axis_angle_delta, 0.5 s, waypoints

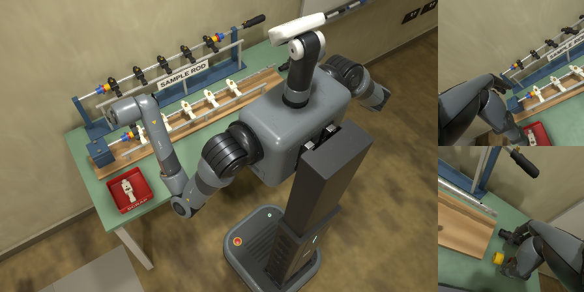R 454 -505 72, 0 0 -100, 94 -35 0, 26, tips 17 17 124, 26 75 125, 6 44 75, -13 40 67. L 468 337 372, 0 0 -100, -100 0 0, 96, tips 17 13 122, 29 -106 123, 6 -107 125, -18 -107 121. Base. Camera -323 515 1390, 44 -30 -85, -63 -78 -4

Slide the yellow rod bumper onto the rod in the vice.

right position: 0.3 -0.1 -5.2; rotation: -0.17 -0.10 0.98 2.1; gripper: 2.6; thumb: 0.0 0.1 0.0; index: 0.0 -0.1 0.0; middle: 0.0 0.0 0.1; ring: 0.0 0.0 0.1
left position: 0.0 0.0 0.0
base: 0.0 0.0 0.0
